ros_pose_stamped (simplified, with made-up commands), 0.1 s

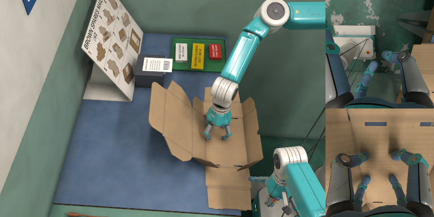R 506 -25 795, 0 1 -100, -72 69 0, 56, tips 0 -34 124, 35 0 123, 0 35 123, -36 0 123. L 336 238 815, -5 5 -100, 70 71 0, 15, tips 0 15 123, 96 0 109, 0 -14 123, -95 0 110. Base. Camera 641 736 1821, 5 -64 -77, -100 -7 0
right_pose: {position: {x: 0.5059, y: -0.0248, z: 0.7953}, orientation: {x: -0.393, y: 0.919, z: 0.002, w: 0.003}}
right_gripper: {position: 0.0557}
right_thumb: {thumb_x: 0.0000, thumb_y: -0.0339, thumb_z: 0.1236}
right_index: {index_x: 0.0352, index_y: 0.0000, index_z: 0.1229}
right_middle: {middle_x: 0.0000, middle_y: 0.0352, middle_z: 0.1232}
right_ring: {ring_x: -0.0359, ring_y: 0.0000, ring_z: 0.1234}
left_pose: {position: {x: 0.3359, y: 0.2379, z: 0.8146}, orientation: {x: -0.380, y: -0.924, z: -0.015, w: 0.033}}
left_gripper: {position: 0.0153}
left_thumb: {thumb_x: 0.0000, thumb_y: 0.0145, thumb_z: 0.1234}
left_index: {index_x: 0.0963, index_y: 0.0000, index_z: 0.1086}
left_middle: {middle_x: 0.0000, middle_y: -0.0142, middle_z: 0.1231}
left_ring: {ring_x: -0.0947, ring_y: 0.0000, ring_z: 0.1099}
base: {forward: 0.0000, left: 0.0000, turn_left: 0.000}

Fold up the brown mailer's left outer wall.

right_pose: {position: {x: 0.5041, y: -0.0259, z: 0.7862}, orientation: {x: -0.394, y: 0.919, z: 0.000, w: 0.002}}
right_gripper: {position: 0.0605}
right_thumb: {thumb_x: 0.0000, thumb_y: -0.0351, thumb_z: 0.1232}
right_index: {index_x: 0.0459, index_y: 0.0000, index_z: 0.1247}
right_middle: {middle_x: 0.0000, middle_y: 0.0389, middle_z: 0.1241}
right_ring: {ring_x: -0.0397, ring_y: 0.0000, ring_z: 0.1241}
left_pose: {position: {x: 0.3158, y: 0.2415, z: 0.7745}, orientation: {x: -0.346, y: -0.934, z: 0.033, w: -0.087}}
left_gripper: {position: 0.0152}
left_thumb: {thumb_x: 0.0000, thumb_y: 0.0145, thumb_z: 0.1233}
left_middle: {middle_x: 0.0000, middle_y: -0.0144, middle_z: 0.1233}
left_ring: {ring_x: -0.0965, ring_y: 0.0000, ring_z: 0.1082}
base: {forward: 0.0001, left: 0.0000, turn_left: 0.000}
